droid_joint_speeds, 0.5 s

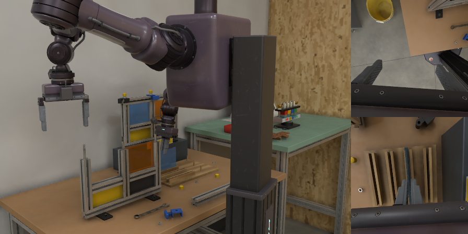R joints 83 61 -126 77 -41 16 -144, 467 -407 841, 5 21 -98, 97 -26 0, 5. L joints 146 69 -140 129 -82 16 -67, 363 304 1116, 0 0 -100, -50 -87 0, 110. Torso joints 838. Base. Camera -467 1083 1344, 49 -85 -19, -86 -50 -1

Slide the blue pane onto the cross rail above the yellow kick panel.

[0.30, 0.19, 0.05, 0.31, -0.31, -0.09, 0.02, 1.00, 0.00, 0.01, 0.00, 0.00, 0.00, 0.00, 0.00, 0.00, 0.000, 0.000, 0.000, 0.000]
